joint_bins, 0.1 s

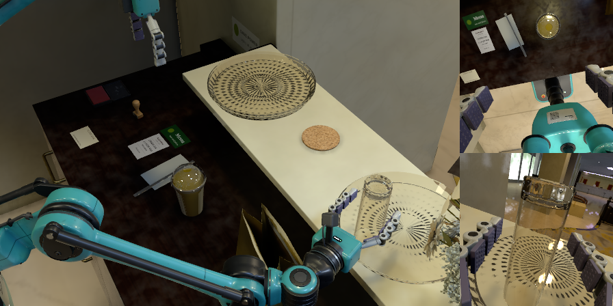R joints 33 62 118 90 53 -90, 860 -477 108, 94 34 0, 34 -94 0, 87. L joints -13 34 63 0 90 13, 609 46 283, 0 0 -100, 0 -100 0, 116. Torso joints 252. Camera 272 -1010 952, 33 66 -67, 88 -48 -4

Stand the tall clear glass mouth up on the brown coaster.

128 128 129 129 128 128 105 128 128 128 128 128 128 255 128
